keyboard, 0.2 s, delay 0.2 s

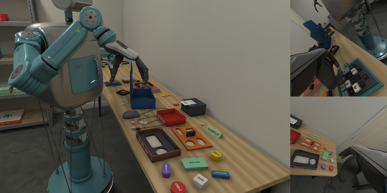R -52 196 636, 3 100 0, 99 -3 -13, 96, tips 15 -12 123, 21 106 124, 4 106 125. L -278 482 1647, 2 100 -4, -40 5 91, 6, tips 18 -32 107, 18 -61 108, 7 -44 63. Base. Camera 1358, 1 38 93, 100 -3 0

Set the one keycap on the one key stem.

L> a7 f10 w5 x6
